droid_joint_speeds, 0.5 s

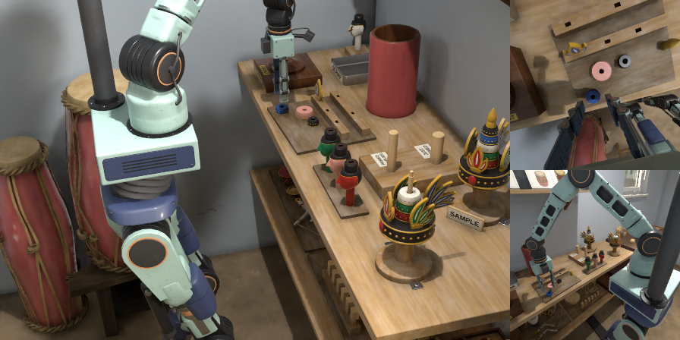R joints -37 43 7 100 -8 38 49, 406 345 82, 0 0 -100, -1 -100 0, 49. Torso joints 425. Base. Camera -64 -1462 1045, 17 82 -55, 97 -23 -4

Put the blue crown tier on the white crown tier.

[-0.02, 0.06, -0.01, -0.05, -0.01, -0.01, 0.00, 0.65, 0.000, 0.000, 0.000, 0.000]
